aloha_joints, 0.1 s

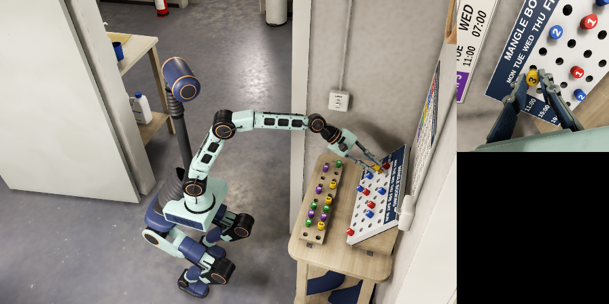R joints -20 22 -2 74 -26 33 79, 750 168 982, 82 1 -58, -40 -70 -58, 24. Torso joints 52. Base. Camera 748 -1003 2115, -34 65 -68, 92 38 -10
[-0.347, 0.385, -0.032, 1.297, -0.458, 0.575, 1.379, 0.17, 0.052, 0.000, 0.000, 0.000]

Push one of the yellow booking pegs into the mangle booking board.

[-0.349, 0.396, -0.034, 1.290, -0.461, 0.573, 1.381, 0.00, 0.052, 0.000, 0.000, 0.000]
